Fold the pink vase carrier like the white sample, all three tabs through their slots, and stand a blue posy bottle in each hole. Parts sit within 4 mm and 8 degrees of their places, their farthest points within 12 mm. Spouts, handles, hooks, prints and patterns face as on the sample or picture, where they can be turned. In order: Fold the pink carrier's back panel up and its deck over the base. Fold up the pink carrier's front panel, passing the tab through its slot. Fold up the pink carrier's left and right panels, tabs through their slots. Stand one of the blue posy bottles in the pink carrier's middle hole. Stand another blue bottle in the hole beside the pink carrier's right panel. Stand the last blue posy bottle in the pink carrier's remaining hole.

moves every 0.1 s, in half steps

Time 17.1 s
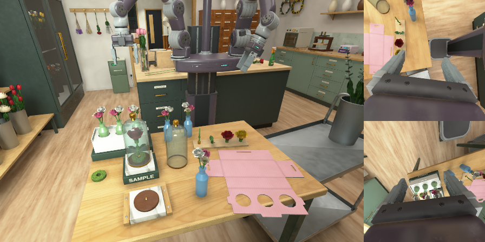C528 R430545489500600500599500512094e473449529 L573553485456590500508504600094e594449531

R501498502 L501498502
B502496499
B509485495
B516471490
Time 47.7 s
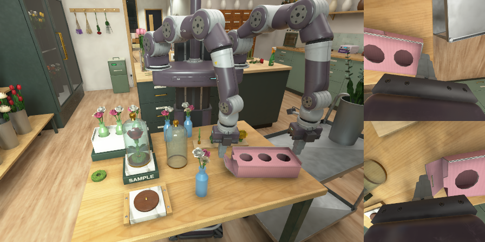C528 R540622402495599509600505500000e522503421 L614618400504600509600496499000e600497420

R539482499
R533488500
R529490501
R523492502
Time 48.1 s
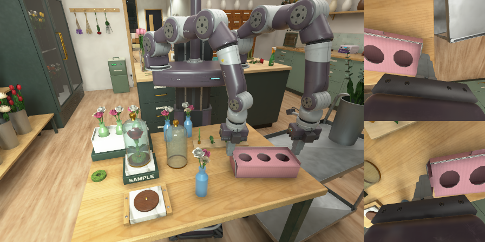C528 R549619402496600509600504500000e525503423 L614618401503600509600497499000e600497420

R518494503
R514498503
R510500501
R507500500
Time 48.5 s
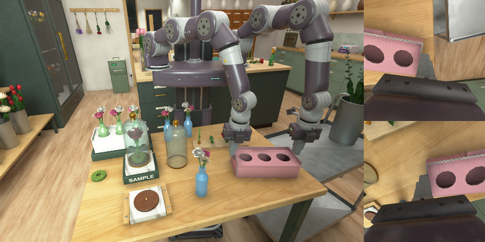C528 R551619402495600509600505500000e526504424 L614618400504600509600496499000e600497420

R502500499 L499500503
R494498501 L504498502
R479488501 L515488502
R469478503 L527478502
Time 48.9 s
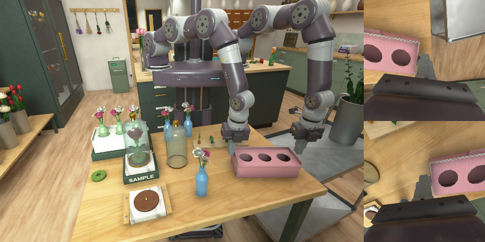C528 R549619402496600509600504500000e525502424 L616617401503600509600497499000e601497421

R476482503 L520482502
hold
R496498500 L501496502
L500498500
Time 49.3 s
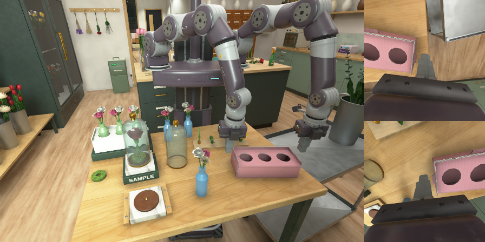C528 R547616402496600509600504500000e524499423 L619615401503600509600497499000e603495422

hold
L497498502
hold
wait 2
L498498504
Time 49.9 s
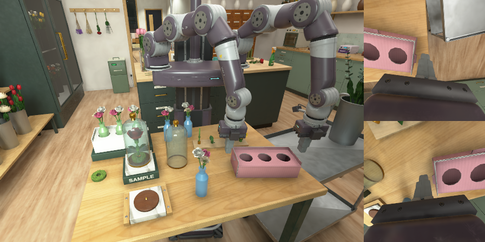C528 R547616402496600509600504500000e524499423 L619615401503600509600497499000e603495422

hold
hold
hold
R494482501 L493480497
